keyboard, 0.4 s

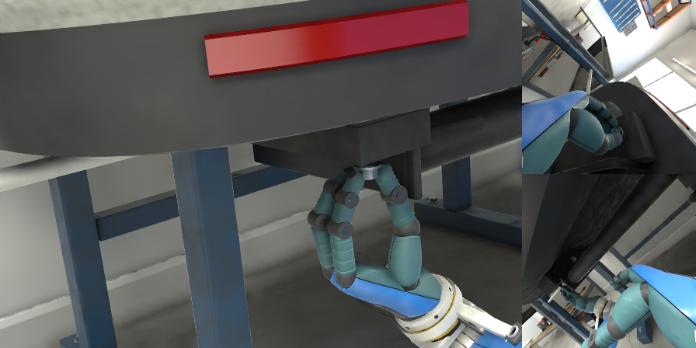R 294 266 643, -86 0 -50, -50 0 86, 96, tips 15 -12 123, 21 106 124, 4 106 125. L 69 185 609, 0 -100 0, 95 0 32, 11, tips 17 -32 124, 24 -60 124, 6 -57 123. Base. Camera 363, -3 27 96, 99 11 0

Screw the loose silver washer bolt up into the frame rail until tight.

L> d1 r1 e50 index 0 1 0
